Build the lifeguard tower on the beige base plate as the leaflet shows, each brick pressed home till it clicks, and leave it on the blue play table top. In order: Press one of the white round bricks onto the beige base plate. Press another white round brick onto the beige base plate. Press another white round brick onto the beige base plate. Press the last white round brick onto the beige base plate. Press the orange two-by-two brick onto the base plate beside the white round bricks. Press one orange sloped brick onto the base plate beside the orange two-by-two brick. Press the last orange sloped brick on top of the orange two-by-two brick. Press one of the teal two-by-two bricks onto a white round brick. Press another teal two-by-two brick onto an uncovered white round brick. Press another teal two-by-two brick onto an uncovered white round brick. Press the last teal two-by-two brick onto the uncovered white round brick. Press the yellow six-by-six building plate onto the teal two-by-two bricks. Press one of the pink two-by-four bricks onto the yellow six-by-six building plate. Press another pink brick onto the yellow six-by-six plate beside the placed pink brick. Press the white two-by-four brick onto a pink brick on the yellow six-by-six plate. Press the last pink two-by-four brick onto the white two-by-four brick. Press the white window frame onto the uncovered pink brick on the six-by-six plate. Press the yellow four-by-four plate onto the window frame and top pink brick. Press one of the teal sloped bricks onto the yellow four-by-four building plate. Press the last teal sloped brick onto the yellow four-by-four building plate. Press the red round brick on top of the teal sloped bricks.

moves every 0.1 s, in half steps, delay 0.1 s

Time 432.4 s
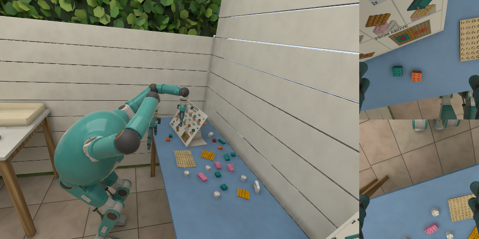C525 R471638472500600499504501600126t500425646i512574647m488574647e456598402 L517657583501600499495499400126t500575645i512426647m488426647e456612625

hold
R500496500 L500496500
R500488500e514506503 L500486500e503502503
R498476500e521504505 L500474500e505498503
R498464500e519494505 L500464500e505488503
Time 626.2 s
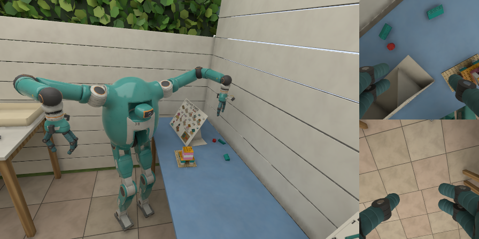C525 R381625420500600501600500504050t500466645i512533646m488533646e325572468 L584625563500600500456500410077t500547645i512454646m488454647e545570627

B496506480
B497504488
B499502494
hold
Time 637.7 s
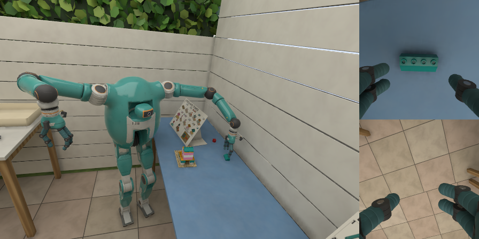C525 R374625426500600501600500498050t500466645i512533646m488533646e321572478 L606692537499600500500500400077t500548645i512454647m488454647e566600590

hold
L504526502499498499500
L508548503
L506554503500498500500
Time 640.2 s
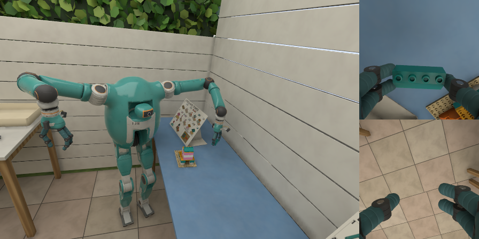C525 R374625426500600501600500498050t500466645i512533646m488533646e321572478 L577671539501600500446500416058t500537645i512462647m488462647e562585606

L402444480501548501500
L399452472501548501500
L399466463501546501500e509496466
L398478456500546503500
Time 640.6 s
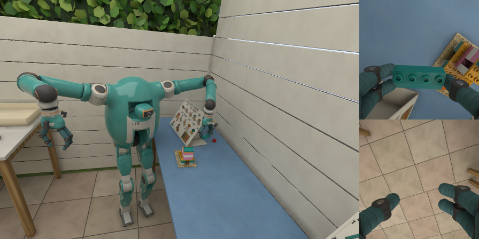C525 R374625426500600501600500498050t500466645i512533646m488533646e321572478 L555660534501600500420501440058t500537645i512462647m488462647e561581607

L398494453500546503500
L402512452501546501500
L418530457500542500500
L439542467499536501500
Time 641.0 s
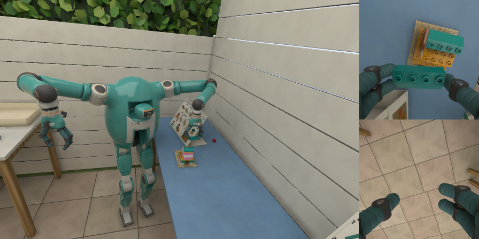C525 R374625426500600501600500498050t500466645i512533646m488533646e321572478 L534660524501600500405501470058t500537645i512462647m488462647e564584593

L465550483500522503500
L487548495
L500530500500502500500
hold
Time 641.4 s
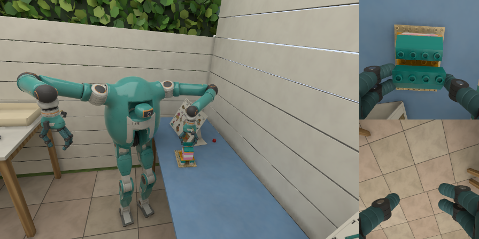C525 R374625426500600501600500498050t500466645i512533646m488533646e321572478 L528670521500600500401500483058t500537645i512462647m488462647e566592583

L500502500
hold
L500500500t500476494i500520496m500520496
L502498496499500499500t500472492i500523495m500523495
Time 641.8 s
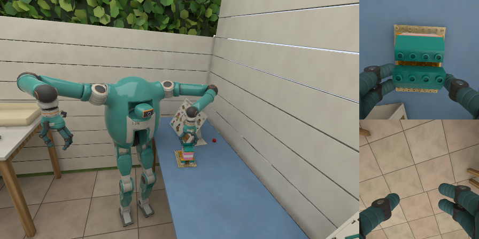C525 R374625426500600501600500498050t500466645i512533646m488533646e321572478 L528670521500600500401500484058t500537645i512462646m488462647e566593582

L502498493t500471492i500524495m500524495
L502508493499500499500
L500516494
L500516497
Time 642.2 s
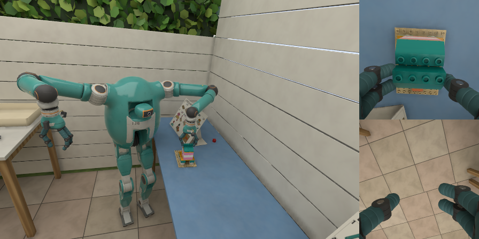C525 R374625426500600501600500498050t500466645i512533646m488533646e321572478 L528671519501600499401501484057t500537645i512463646m488463646e566593582

L500510497
L500508500
L500510500
L499514501
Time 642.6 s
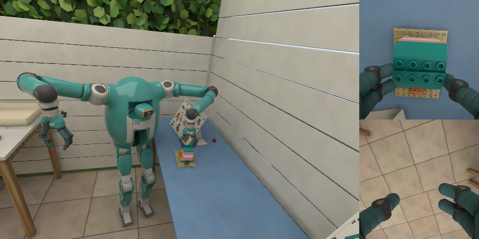C525 R374625426500600501600500498050t500466645i512533646m488533646e321572478 L528674519501600499401501484057t500537645i512463646m488463646e566595581

L500520503
L500526506
L500532506
L500530506
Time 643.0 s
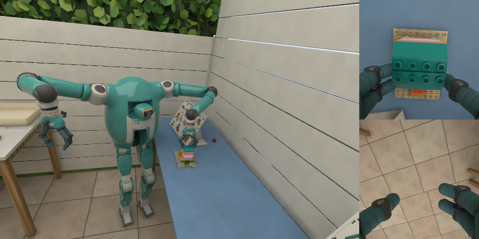C525 R374625427500600501600500498050t500466645i512533646m488533646e321572478 L528675519502600498401501484057t500537645i512463646m488463646e566596581

hold
hold
L500510503500500500500
L500502500t500478495i500518497m500518497
L500500500t500492499i500506500m500506500
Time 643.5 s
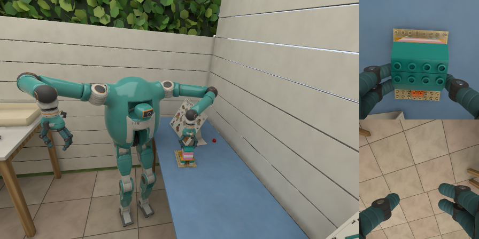C525 R374625426500600501600500498050t500466645i512533646m488533646e321572478 L528675519502600498401502484057t500537645i512463646m488463646e566596581

Lt500501500i500499500m500499500
Lt500502500i500498500m500498500
Lt500502500i500497500m500497500
Lt500503500i500496500m500496500
Lt500509500i500493500m500493500
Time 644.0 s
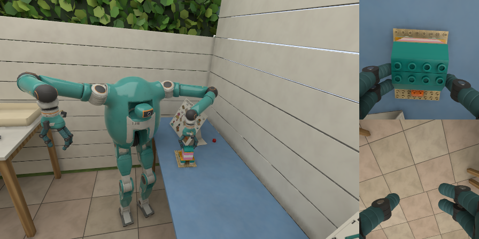C525 R374625426500600501600500498050t500466645i512533646m488533646e321572478 L528675519502600498401501484063t500540645i512460647m488460647e566596581

Lt500507500
Li500497500
Li500499500m500499500
L500494500e499490499
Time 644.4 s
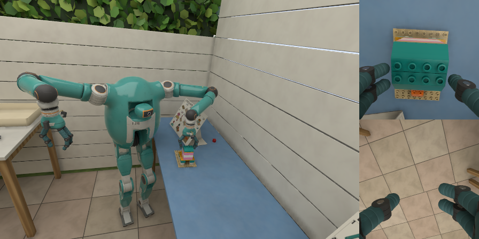C525 R374625426500600501600500498050t500466645i512533646m488533646e321572478 L528675519502600498401501484076t500547645i512454647m488454647e566596581

L501466501e498474504
L510436505
L542438524
L577454546501498501500t500495500i500504500m500504500
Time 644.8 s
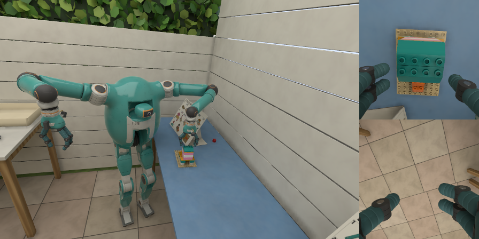C525 R374625426500600501600500498050t500466645i512533646m488533646e321572478 L529668519502600498401501484076t500547645i512454647m488454647e566591583

L593480566t500487500i500512500m500512500
L597500576i500512500m500512500
L593512580500498500500t500488500i500512500m500512500
L593514580t500497500i500503500m500503500
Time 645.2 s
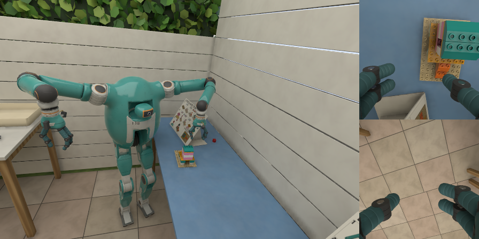C525 R374625427500600501600500498050t500466645i512533646m488533646e321572478 L547663532501600498401501483057t500537645i512463647m488463647e562582603

L590514580501498501500t500488498i500509499m500509499
L590516583t500498500i500502500m500502500
L587520586t500489498i500510498m500510498
L584524586501498499500t500503501i500500501m500501500
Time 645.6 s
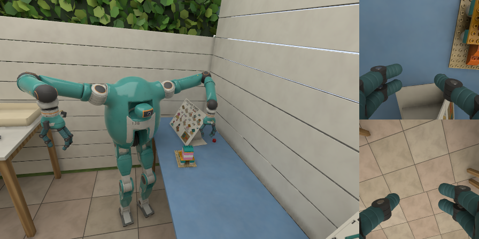C525 R374625426500600501600500498050t500466645i512533646m488533646e321572478 L567666550500600499402500481040t500528644i512471646m488471646e556576618

L578526588t500503501i500499500
L572530594500498500500i500497501m500497501
L561538599
L548546600
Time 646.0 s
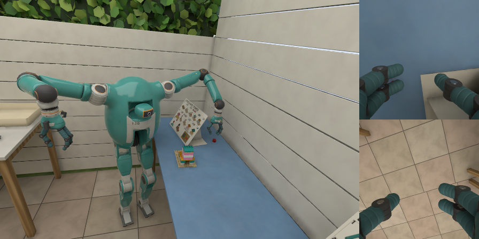C525 R374625426500600501600500498050t500466645i512533646m488533646e321572478 L584671569500600499402500480040t500529645i512472646m488472646e551572624

L534554600503498500500
L522558593
L511564561
L505562531
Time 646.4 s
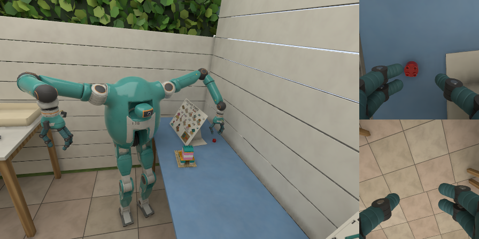C525 R374625426500600501600500498050t500466645i512533646m488533646e321572478 L592682590500600500402500479041t500530645i512471647m488471647e550572625

L501540510
hold
L500500500
hold
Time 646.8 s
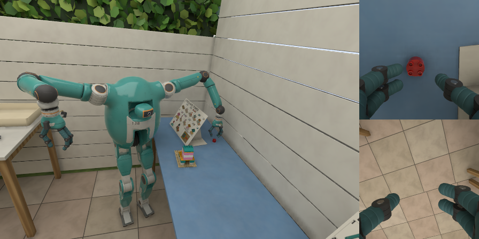C525 R374625426500600501600500498050t500466645i512533646m488533646e321572478 L592691594500600500402500479041t500530645i512471647m488471647e553576623

L500502500500498500500
L503508500500490500500
L507516502500480500500
L507528504500476500500
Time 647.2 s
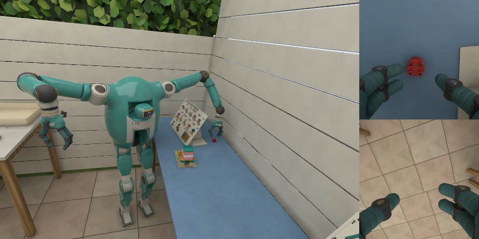C525 R374625426500600501600500498050t500466645i512533646m488533646e321572478 L593692594500600500403500476041t500530645i512471647m488471647e553576623

L506536503500480500500
L503540503500488500500
L500538500t500496500i500505500m500504500
L500524500t500492500i500508500m500507500
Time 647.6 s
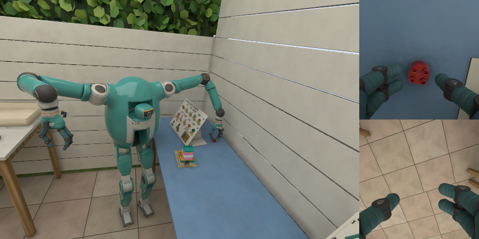C525 R374625426500600501600500498050t500466645i512533646m488533646e321572478 L594699595500600500407500463041t500530645i512471647m488471647e556581621

Lt500496499i500504499m500503499
Lt500498500i500503500m500502500
Lt500496500i500505500m500504500
hold
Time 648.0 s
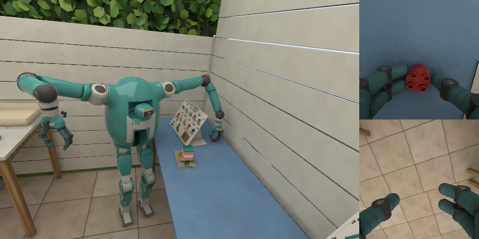C525 R374625426500600501600500498050t500466645i512533646m488533646e321572478 L594702595500600500407500462030t500524645i512477646m488476646e557583620

Lt500496500i500504500m500504500
Lt500498499i500502499m500501499
Lt500492497i500506498m500506498
Lt500486495i500511496m500510497
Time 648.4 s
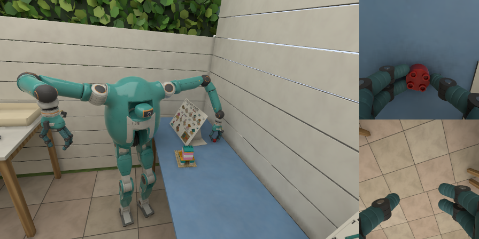C525 R374625426500600501600500498050t500466645i512533646m488533646e321572478 L594702595500600500407500463026t500522645i512480647m488479646e557583620

L499494499t500486495i500512496m500511497
L499466496t500486495
L498434486m500511497
L488416459
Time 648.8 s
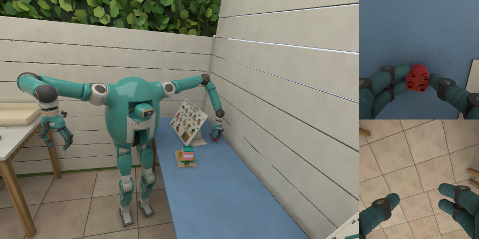C525 R374625426500600501600500498050t500466645i512533646m488533646e321572478 L594697594500600500407500462023t500520645i512481646m488480646e556581621

L478414430
L470418416500502500500
L464422413
L454430414
